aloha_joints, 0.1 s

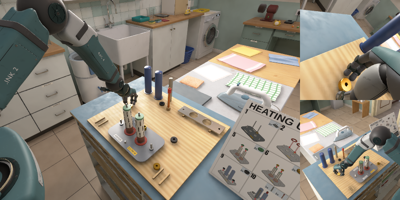R joints -19 49 103 -9 0, 616 204 26, 0 0 -100, 95 32 0, 33, tips 15 23 125, 24 71 125, 7 71 125. Torso joints 709. Base. Camera 204 -392 592, 55 58 -60, 72 -69 -2
[-0.326, 0.849, 1.803, -0.154, 0.004, 0.35, 0.015, 0.023, 0.125, 0.024, 0.071, 0.125, 0.007, 0.071, 0.125, 0.709, 0.000, 0.000, 0.000]

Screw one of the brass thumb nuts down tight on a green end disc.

[-0.328, 0.849, 1.803, -0.155, 0.005, 0.32, 0.015, 0.026, 0.125, 0.024, 0.069, 0.125, 0.007, 0.069, 0.125, 0.709, 0.000, 0.000, 0.000]
